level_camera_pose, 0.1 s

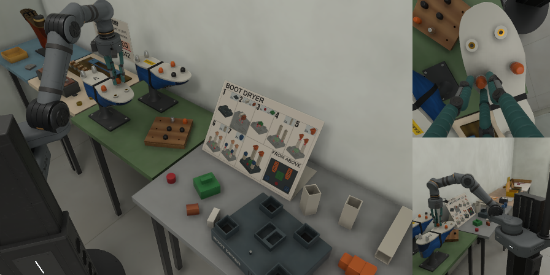R -421 745 1297, 0 100 -1, -39 -1 -92, 30. Base. Camera 992, -3 65 76, 100 4 0
R395686574500600499461499408030 B500500500

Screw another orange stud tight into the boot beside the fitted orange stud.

R395686574501600499496499400012
